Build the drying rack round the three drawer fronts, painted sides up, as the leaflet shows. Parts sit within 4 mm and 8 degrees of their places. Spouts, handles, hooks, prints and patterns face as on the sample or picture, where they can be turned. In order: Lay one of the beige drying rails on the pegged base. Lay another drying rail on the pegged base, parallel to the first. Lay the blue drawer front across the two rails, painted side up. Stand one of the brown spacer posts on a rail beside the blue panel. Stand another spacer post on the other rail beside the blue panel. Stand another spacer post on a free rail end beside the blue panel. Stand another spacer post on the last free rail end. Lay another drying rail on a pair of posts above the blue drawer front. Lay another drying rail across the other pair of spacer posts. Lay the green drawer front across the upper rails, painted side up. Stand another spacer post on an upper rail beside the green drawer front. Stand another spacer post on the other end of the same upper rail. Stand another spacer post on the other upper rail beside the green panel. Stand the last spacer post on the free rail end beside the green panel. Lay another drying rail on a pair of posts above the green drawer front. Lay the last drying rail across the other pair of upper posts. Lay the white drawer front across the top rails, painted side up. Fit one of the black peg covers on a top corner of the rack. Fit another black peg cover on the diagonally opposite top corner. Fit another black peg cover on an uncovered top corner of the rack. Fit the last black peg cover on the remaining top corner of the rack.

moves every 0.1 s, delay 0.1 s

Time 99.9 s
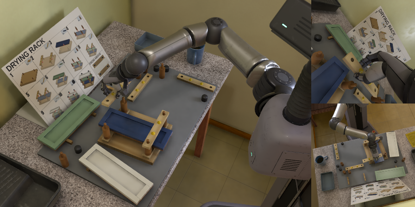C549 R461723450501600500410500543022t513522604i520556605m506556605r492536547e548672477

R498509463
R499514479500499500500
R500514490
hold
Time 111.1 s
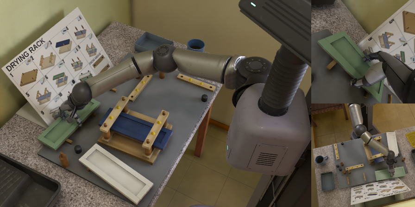C549 R423749442510599494416511553071t513503604i518585604m503587605r492534555e508678449

Ri501510497m500510498
Ri501510496m500510497
Ri501510496m500510497
Ri501509495m500508497
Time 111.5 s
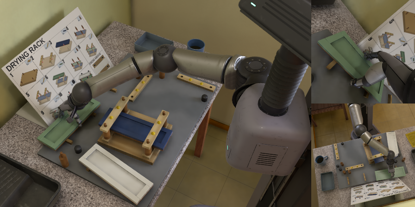C549 R423749442510599494416511553081t513503605i520597600m503600602r492534555e508678449

Ri500508495m500506498
Rm500504499
Rm500503499
Ri501504497m500503499
Rm500503499
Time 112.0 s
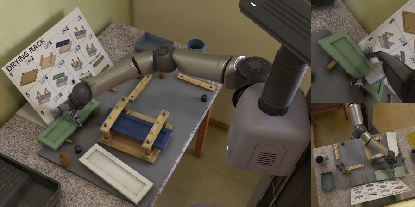C549 R423749442510599494416511553081t513503605i520605596m503609599r492534555e508678449

Ri501504497m500503499
R500501500i500504497m500503499
R498503501
R497504501i500504497
R497505501
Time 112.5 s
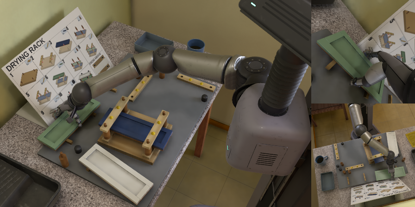C549 R422750443510599494416511553081t513503605i520607594m503613598r492534555e508678449

R498505500i500504497
R500505500
R504503498i500501499
R507502496
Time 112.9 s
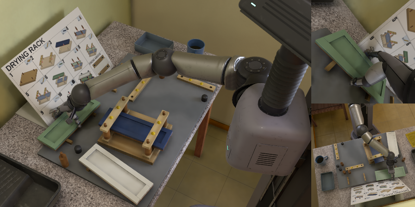C549 R422752443510599494416511553081t513503605i520612591m503613598r492534555e508680447

R509500494i500499501
R510499493
R508497494
R505496496m501498501
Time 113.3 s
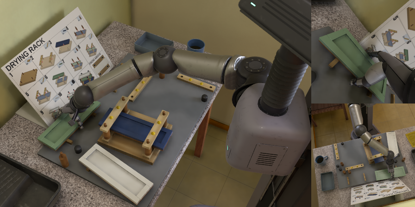C549 R424752442510599494416511553081t513503605i520611592m503615597r492534555e508679449

R502495498i500501499m501496502
Rm501494503
R501498499m500495503
hold
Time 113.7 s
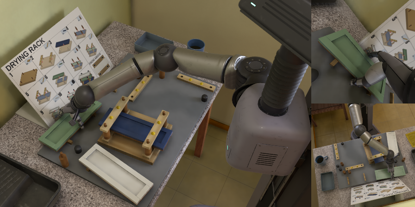C549 R425751441510599494416511553081t513503605i520610592m504612598r492534555e509678450

Rm499498502
Rm498500501
Rm498501500
Rm499503499
Rm500502498
R501495499i500469512m503465507
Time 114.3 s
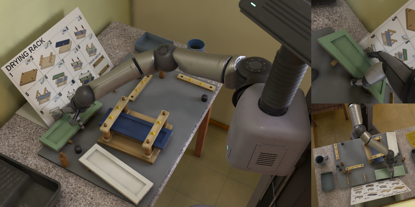C549 R425751441510599494416511553081t513503605i520610592m502614599r492534555e509678450

R501489499i500466513m503465508
R500482498501500501500m502471505
R498476499502500503500i499487502m501481499
R496480500503500505500i500496501m500493499
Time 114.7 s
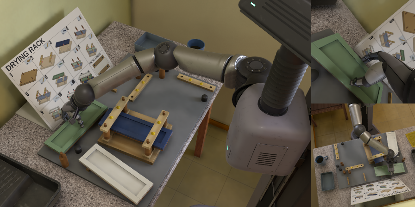C549 R425748441509599494416511553063t513503605i520578605m505580606r492534555e509676451

R495493501503500505500i500499500m500498500
R496505500503500505500i500501500m500502500
R498513499m500502500
R499513499
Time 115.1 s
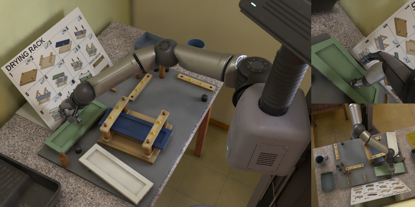C549 R423746442504600498416504553060t513503604i520575605m505575605r492534555e509674452

hold
hold
hold
hold
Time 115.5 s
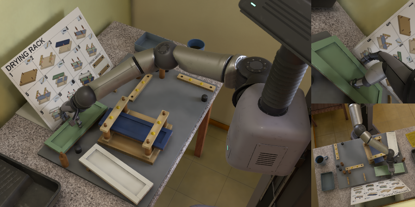C549 R423749442503600498416503553061t513503604i520576605m505576605r492534555e509676451

R501493499e502499503
R502486498e503496506
R506480495
R511480492
R516491489500501500500
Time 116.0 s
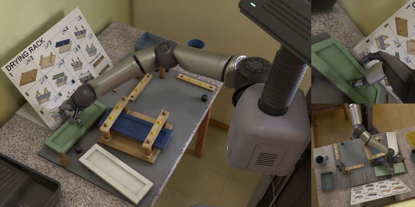C549 R423746442503600498416503553061t513503604i520576605m505576605r492534555e510675452

R518506488
R513515490
R508517494
R503512497
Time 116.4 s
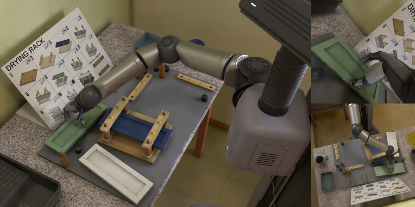C549 R428746438503600498416503554061t513503604i520576605m505576605r492534555e511674455

R502507499
R501502499
hold
hold
